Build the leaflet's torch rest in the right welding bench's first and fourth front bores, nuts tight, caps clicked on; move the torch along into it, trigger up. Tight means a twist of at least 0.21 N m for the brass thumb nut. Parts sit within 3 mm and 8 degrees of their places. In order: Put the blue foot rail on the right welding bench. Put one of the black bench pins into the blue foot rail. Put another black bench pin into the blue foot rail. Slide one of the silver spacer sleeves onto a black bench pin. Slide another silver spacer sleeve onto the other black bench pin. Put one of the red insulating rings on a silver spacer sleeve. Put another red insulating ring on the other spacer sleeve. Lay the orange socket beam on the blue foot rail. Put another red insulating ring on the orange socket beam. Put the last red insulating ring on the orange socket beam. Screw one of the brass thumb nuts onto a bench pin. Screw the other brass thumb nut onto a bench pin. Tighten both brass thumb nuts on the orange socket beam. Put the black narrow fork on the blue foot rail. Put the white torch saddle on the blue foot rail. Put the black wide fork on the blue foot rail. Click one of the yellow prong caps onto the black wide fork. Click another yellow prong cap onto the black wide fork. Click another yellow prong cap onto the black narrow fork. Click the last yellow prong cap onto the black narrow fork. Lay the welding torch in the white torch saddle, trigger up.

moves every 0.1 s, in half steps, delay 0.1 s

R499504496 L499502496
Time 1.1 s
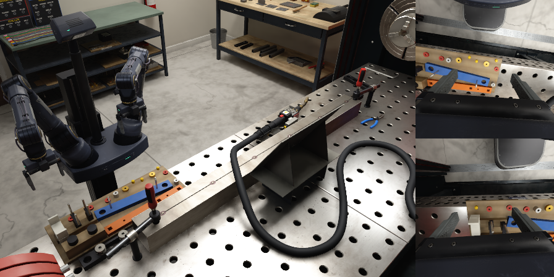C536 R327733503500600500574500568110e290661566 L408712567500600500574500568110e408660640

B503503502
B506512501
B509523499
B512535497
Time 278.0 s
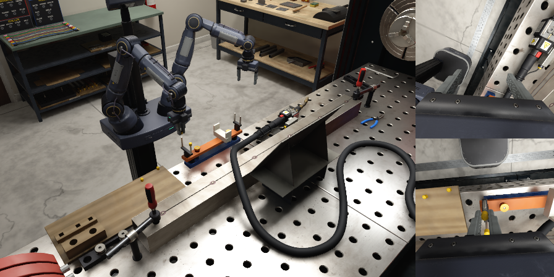C536 R459736586500600500577500563014e410641617 L550723694500600500586500449093e484642703

R505524496
R503522495
R503518495
R505512496
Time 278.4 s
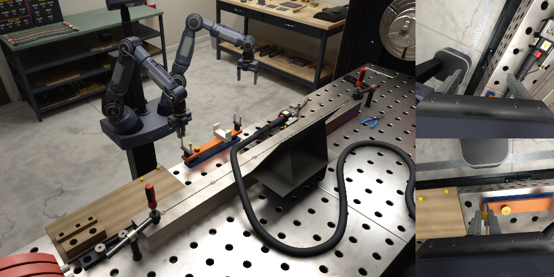C536 R458741586500600500577500563014e412642616 L550723694500600500586500449093e484642703

hold
hold
hold
R505506496
R505512496
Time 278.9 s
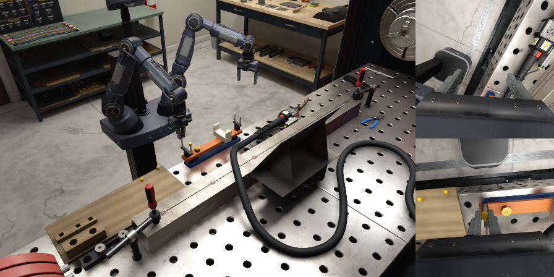C536 R458742586500600500577500563014e412643616 L550723694500600500586500449093e484642703

R505514496
R505514496
R505508496
R505502496
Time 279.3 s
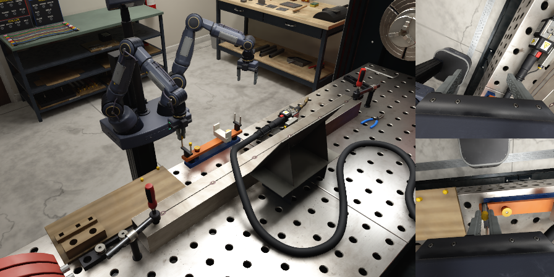C536 R458744586500600500578500563014e413643616 L550723694500600500586500449093e484642703

R505496496
R505490496
R505490496
hold
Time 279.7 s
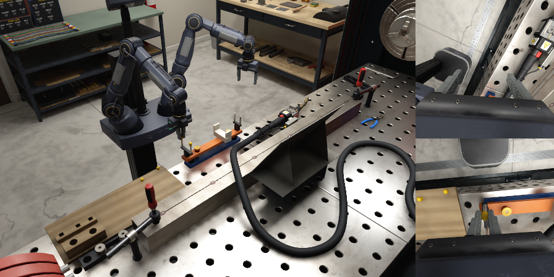C536 R458743586500600500578500563014e413643616 L550723694500600500586500449093e484642703

R505496496
hold
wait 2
R505504496
R505512496499500502510
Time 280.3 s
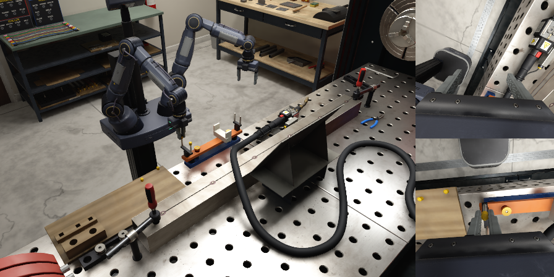C536 R458742586500600500577500563014e412643616 L550723694500600500586500449093e484642703

hold
hold
hold
hold
